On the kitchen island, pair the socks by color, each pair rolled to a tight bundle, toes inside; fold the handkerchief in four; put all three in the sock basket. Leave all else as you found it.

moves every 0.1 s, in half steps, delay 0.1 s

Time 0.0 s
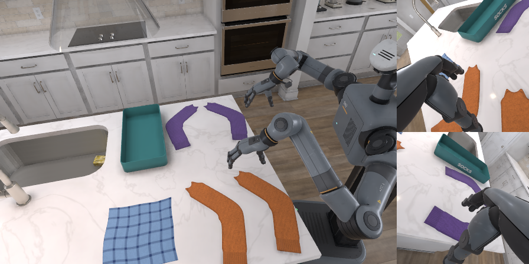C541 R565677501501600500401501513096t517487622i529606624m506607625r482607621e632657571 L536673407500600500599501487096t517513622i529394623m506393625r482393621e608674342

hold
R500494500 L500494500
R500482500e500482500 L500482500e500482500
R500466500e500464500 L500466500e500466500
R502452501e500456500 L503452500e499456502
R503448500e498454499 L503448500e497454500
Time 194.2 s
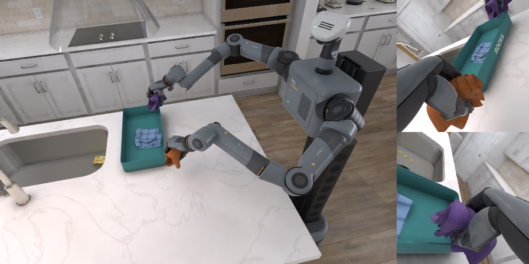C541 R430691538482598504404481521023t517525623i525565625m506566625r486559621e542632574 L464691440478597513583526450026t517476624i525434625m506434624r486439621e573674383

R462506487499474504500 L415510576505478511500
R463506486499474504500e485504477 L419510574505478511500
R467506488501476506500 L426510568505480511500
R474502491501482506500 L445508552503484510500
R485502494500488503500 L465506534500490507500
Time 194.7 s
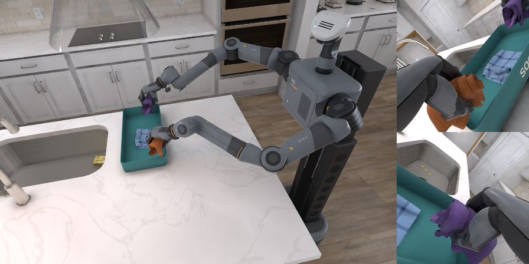C541 R420693535477597499403477498023t517525623i525565625m506566625r486559621e538634568 L441693459467594512589535470026t517476624i525434625m506434624r486439621e559672408

R494498495 L484504518
hold
hold
hold
hold
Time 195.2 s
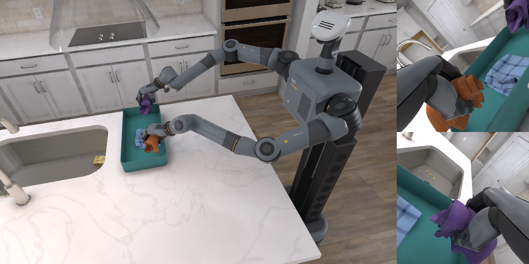C541 R418694534476597498403476492023t517525623i525564625m506566625r486559621e536635566 L437694464464593511589538474026t517476624i525434625m506434624r486439621e557670415

hold
hold
hold
hold
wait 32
R497508500 L496508499
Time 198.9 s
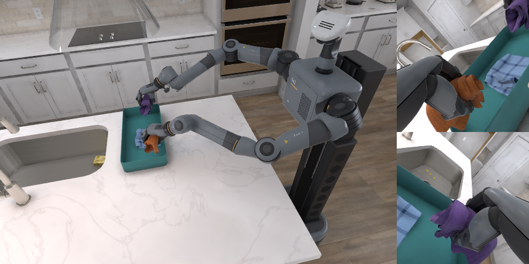C541 R418694534476597498403476493023t517525623i525564625m506566625r486559621e537635566 L436694464464593510589538473026t517476624i525434625m506434624r486439621e557671415

R493520500 L492520501
R484538498 L486536505
R480552498 L481550506
R480556498 L481556506
R484552498 L484552505
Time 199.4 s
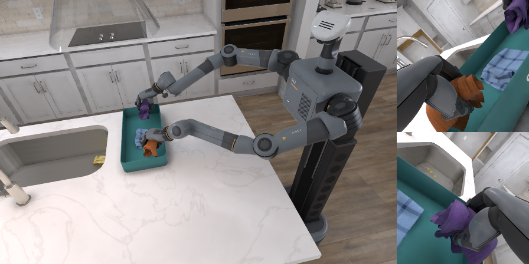C541 R414703533476597498403476492023t517525623i525564625m506566625r486559621e534640562 L433703465464593510589537473026t517476624i525434625m506434624r486439621e556670420

R491546499 L492546501
R497538500 L497536500
R500526500 L502526501
R500516500 L502516501
L501508498
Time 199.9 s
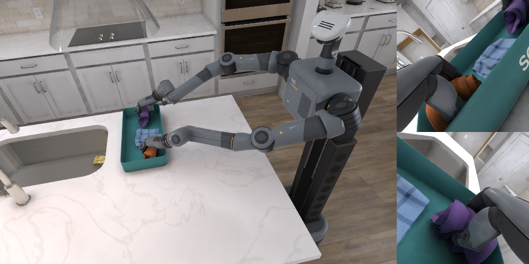C541 R412713533476597498403476493023t517525623i525564625m506566625r486559621e532648556 L431713465464593511589538474026t517476624i525434625m506434624r486439621e555669429

hold
L501500498
R500500500
R500500500
R500500500500498500500
hold
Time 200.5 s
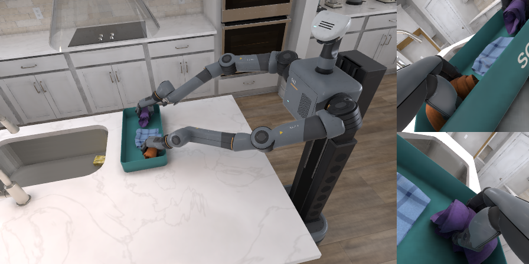C541 R412714533476597498403476492023t517525623i525564625m506566625r486559621e532649555 L431714465464593511589538474026t517476624i525434625m506434624r486439621e555669429

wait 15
Rt500501500 L500500500t500499500m500500501
Rt499494501i501507501m500507501r499508502 Lt500504501i501494501m500494502r499493501
Rt499479502i502522502m500522502r498526503 Lt500516501i502481501m500482501r499483502
Rt500472501i503530501m500529501r497532502 Lt500524500i503472500m500473500r497472501
Rt500474498i502524499r497531498 Lt500521499i502477499
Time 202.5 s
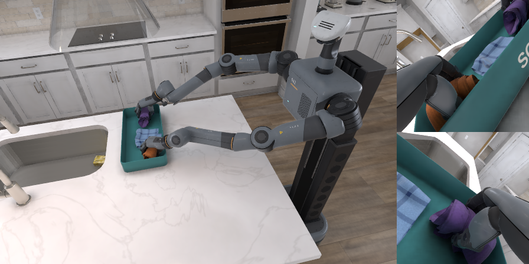C541 R412714533476597498403476492040t517517625i526574626m506575626r485570623e532649555 L431714465464593510589538474040t517482625i526426626m506426626r486431622e555669429

Ri502516498m500516498 Lt500519498m500487499r499487499
Rr499510498 Lt500516497r499490498
Lt500514497
Lt500513498
Lt501511498
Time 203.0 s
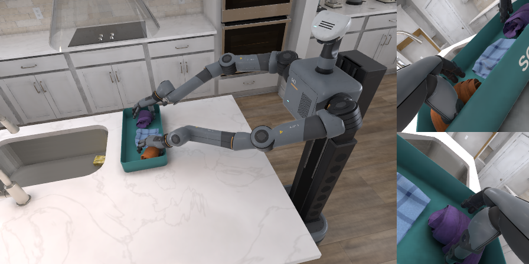C541 R412714533476597498403476492093t516492623i529602625m506601625r483602621e532649555 L431713466464593511589538473081t516501624i528404625m506404625r483405621e555668429

L500510497t501509498
R498500499
Lt501505499
R497498500 L500510497t501504499
Lt501503499
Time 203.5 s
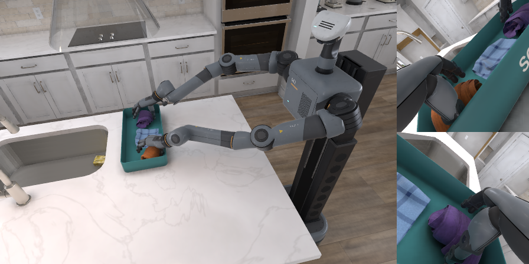C541 R412714533476597498403476492094t516492623i529602625m506602625r482602621e532649555 L431712466464593510589537473087t516507623i528404625m506404625r483403621e555668430

L498508499t501502499
R497500498 Lt501501500
L498506499t501500500
R498496499 L498504499t501498500
R498494499 L498502499t501498500
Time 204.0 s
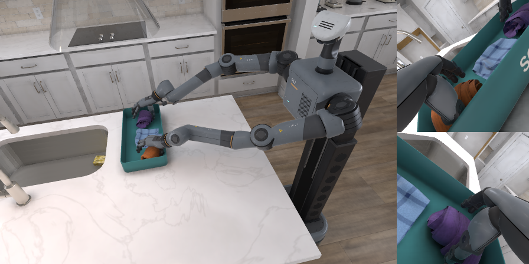C541 R412713533476597498403476492094t516492623i529602625m506602625r482602621e532649554 L431712465465593510589537473088t517508623i528404625m506404625r483403621e555667430

R497492500 L497496500t501497500
R499490502 L497492500
R500488500 L499488502t500498501
R500486500 L500486500t499498501
R500484500 L500484500
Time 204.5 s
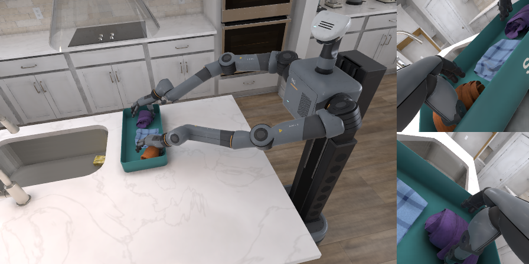C541 R411711533476597498403476492094t516492623i529602625m506602625r482602621e532648555 L430711466464593510589538474085t518505623i528404625m506404625r483403621e555667430

R500474500e499476504 L498474499t499499500
R500460500e501470508 L498460499
R500442500 L500442500
R503430500 L502430501
R512428501 L510428503
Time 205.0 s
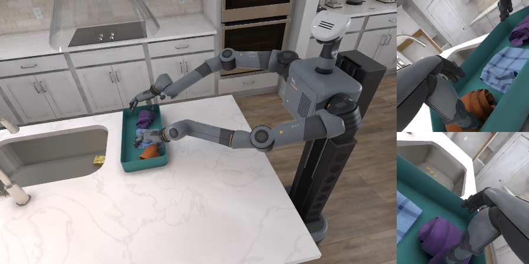C541 R411702533476597498403476492094t516492623i529602625m506602625r482602621e532642557 L430702465464593510589538474083t517503623i528404625m506404625r483403621e554666426

R524432505 L522432504
R546442509 L544442507e510518445
R567454514 L565452513e519532440
R578460515 L578460515e523536445
R580464516 L578464515
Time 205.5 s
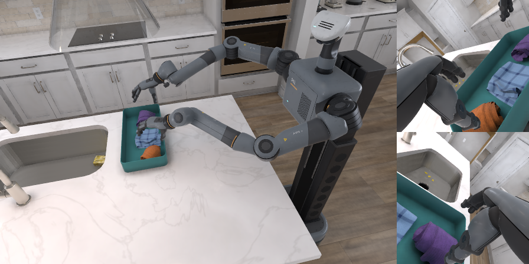C541 R420685535476597498403476492094t516492623i529602625m506602625r482602621e539631570 L439685467464593510589538474083t517503623i528404625m506403625r483403621e556669414

R565474513 L562474510
R541484508e533478529 L540484507501500498500
R519496501 L519494504
R506500499
hold
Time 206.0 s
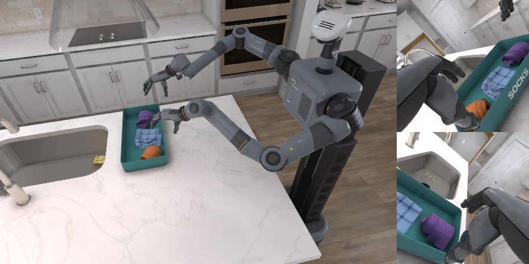C541 R434679538475597498403475492094t516492623i529602625m506602625r482602621e550625582 L453679470464593511589538474083t517503623i528404625m506403625r483403621e560675407

hold
hold
hold
hold
hold
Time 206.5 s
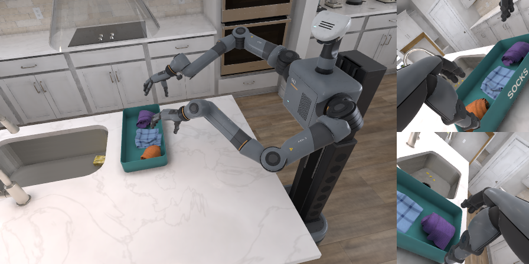C541 R434679538476597498403476492094t516492623i529602625m506602625r482602621e550625582 L453679470464593511589538474083t517503623i528404625m506403625r483403621e560675407

hold
hold
hold
R500500500
hold
